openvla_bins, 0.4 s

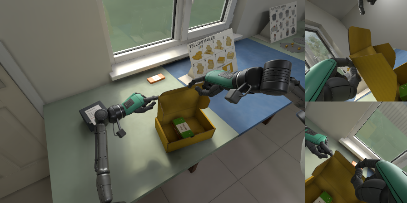R 179 -16 550, -12 55 83, -54 -73 41, 0, tips 33 78 94, 29 110 121, 5 41 64, -10 37 59, -22 37 55. L -7 25 719, 62 18 76, -55 80 26, 0, tips 33 -78 95, 29 -110 122, 5 -40 64, -10 -38 59, -22 -37 55. Base. Camera 679, -2 -71 -70

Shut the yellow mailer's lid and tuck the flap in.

132 152 136 128 128 128 0 128 128 128 128 128 128 128 128 128 128 128 128 128 128 128 134 148 106 112 117 154 0 128 128 128 128 127 127 128 128 128 128 128 128 128 128 128 128 128 128
